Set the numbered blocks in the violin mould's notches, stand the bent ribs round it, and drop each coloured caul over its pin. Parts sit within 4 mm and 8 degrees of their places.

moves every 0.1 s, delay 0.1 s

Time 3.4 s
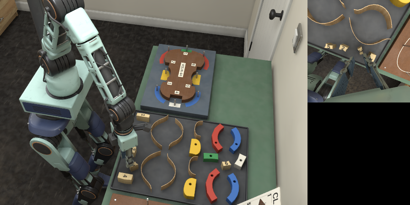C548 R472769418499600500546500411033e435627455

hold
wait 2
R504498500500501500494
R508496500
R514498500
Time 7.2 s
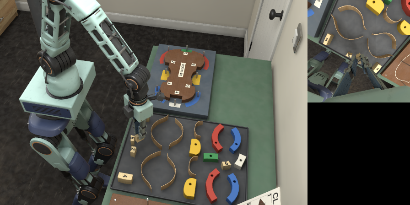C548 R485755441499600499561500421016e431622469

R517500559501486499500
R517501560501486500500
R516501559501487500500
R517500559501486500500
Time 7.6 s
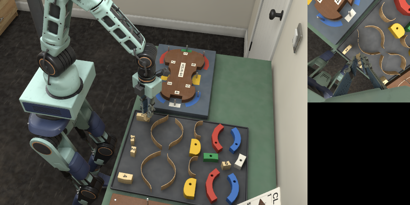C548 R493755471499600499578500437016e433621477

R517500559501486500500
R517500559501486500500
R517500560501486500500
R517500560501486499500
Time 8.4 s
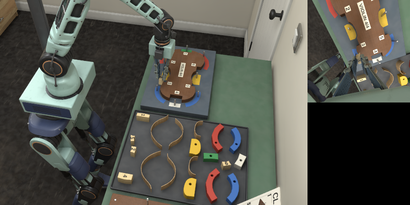C548 R506756519499600499596501472016e447626487

R508516527501494499500
R504514513501497499500
R501509504
hold
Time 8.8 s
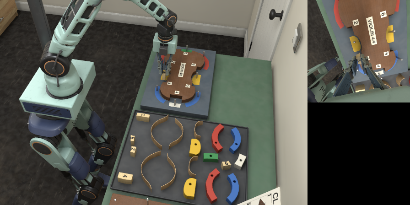C548 R509762530499600500598501480016e456631492

R500501499
hold
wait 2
R501500500
R502501499500499500500
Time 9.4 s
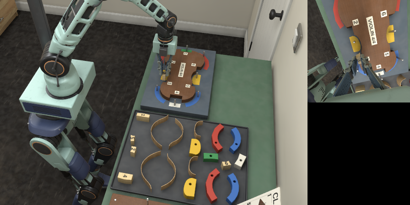C548 R509763529499600500598501480016e457632492

R502502499
R501503500
R500504500
R500505500
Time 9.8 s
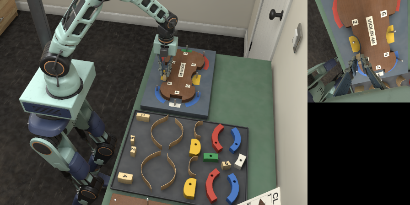C548 R510764529499600500598501481016e458632492

R500506500
R500506500
R501505499
R501504498
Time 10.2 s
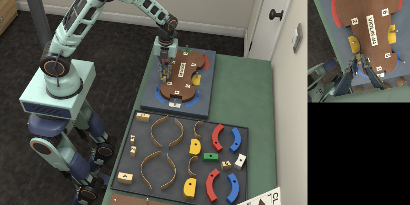C548 R510766529499600500598501481016e459633492

R501504498
R501505499
R501505499
R500505499
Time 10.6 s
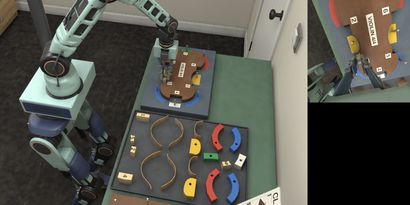C548 R510768529499600500598501481016e460634492

R500504499
R500503499499500499510
R500501499499500500508
R501500500500500500500
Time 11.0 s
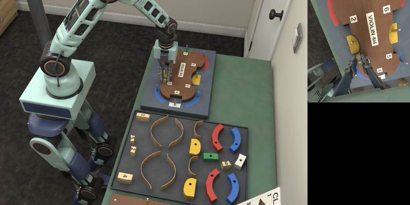C548 R510769528500600499598500481021e461635493

hold
hold
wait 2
R499492500
R498485497
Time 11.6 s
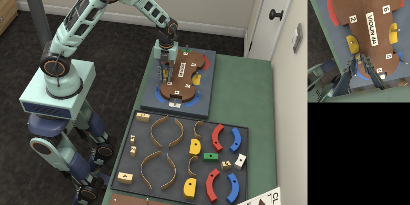C548 R510769528500600499598500481024e460634493

R489482480
R481483461500501500540
R475488450500501500540
R474495447500500501540
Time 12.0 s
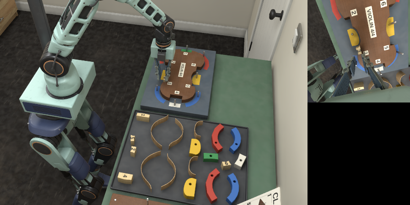C548 R506762520501600500598499480025e452629488

R473500446500500501538
R473502447
R473504446
R475508449
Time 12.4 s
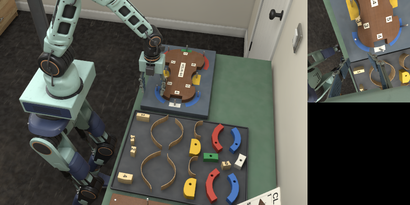C548 R494761497500600500598500480072e440623480

R482514462
R487518475
R493515487
R498508496
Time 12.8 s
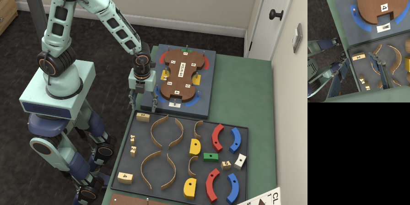C548 R485768479500600501598500480072e438623474

R500503500
hold
hold
hold
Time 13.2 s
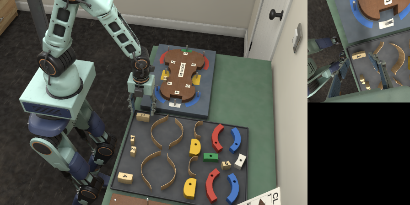C548 R485769478500600500598500480072e439623474

R501504500
R501509500
R501513500
R500514500
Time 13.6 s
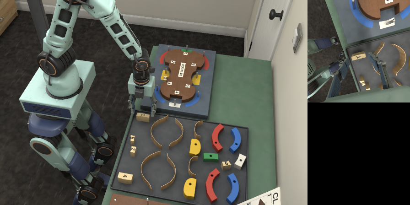C548 R485772478500600500598500480072e443625473

R500511500
R500507500
hold
hold
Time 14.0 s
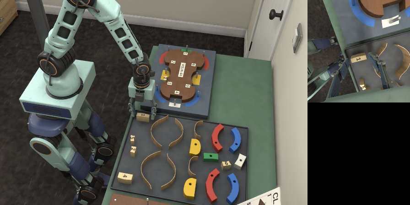C548 R485776478500600500598500480072e446627473

hold
R500500500500500500472
R500501500
hold
hold
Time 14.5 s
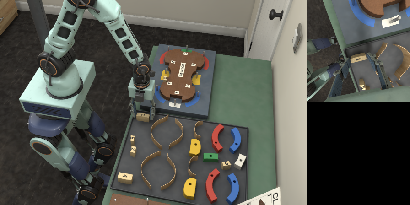C548 R485776478500600500598500480057e446627473

hold
hold
hold
hold
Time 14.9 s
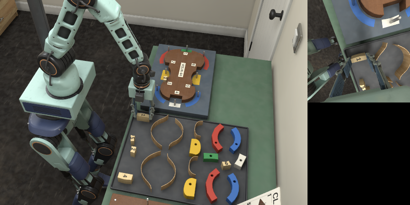C548 R485776478500600500598500480054e446627473

R500492500
R500482501
R502466506
R507456514
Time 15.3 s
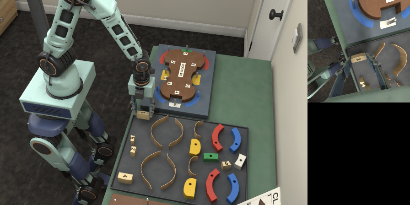C548 R485770479500600500598500480054e442625474

R516462529500500501500
R523475544
R528487552
R528494554
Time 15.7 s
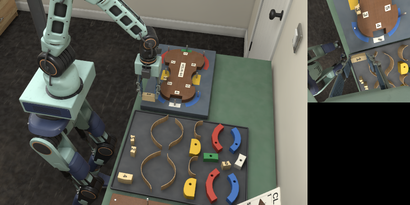C548 R493756493499600499598500480054e434621480

R529498555
R529500555
R529500556
R528500555501500499500
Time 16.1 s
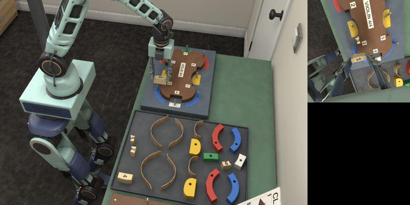C548 R507755520499600499598501480054e450627487

R528500555
R528500555
R529500555
R529500554
